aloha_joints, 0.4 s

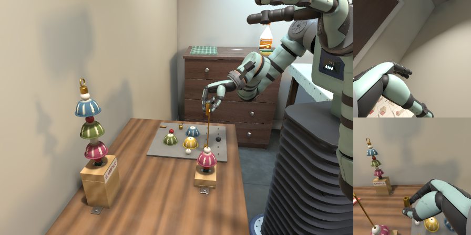R joints 39 17 -37 124 31 -112 142, 500 -20 187, 44 60 -66, 81 -59 0, 1, tips 13 29 104, 13 48 106, 6 37 55. L joints 44 18 18 131 19 -81 105, 546 315 475, 94 -35 1, -33 -88 -34, 81, tips 13 10 103, 18 -89 104, 3 -90 105. Torso joints 233. Base. Camera 690 601 483, -13 -88 -45, -99 16 -1
[0.766, 0.317, 0.311, 2.294, 0.339, -1.416, 1.831, 1.00, 0.013, 0.010, 0.103, 0.018, -0.089, 0.104, 0.003, -0.090, 0.105, 0.680, 0.305, -0.638, 2.170, 0.549, -1.958, 2.472, 0.01, 0.013, 0.029, 0.104, 0.013, 0.048, 0.106, 0.006, 0.037, 0.055, 0.233, 0.000, 0.000, 0.000]

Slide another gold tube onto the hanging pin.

[0.764, 0.317, 0.311, 2.295, 0.339, -1.413, 1.831, 1.00, 0.013, 0.010, 0.103, 0.018, -0.089, 0.104, 0.003, -0.089, 0.105, 0.890, 0.117, -0.571, 2.041, 0.658, -2.131, 2.474, 0.00, 0.014, 0.037, 0.102, 0.014, 0.041, 0.103, 0.005, 0.037, 0.055, 0.233, 0.000, 0.000, 0.000]
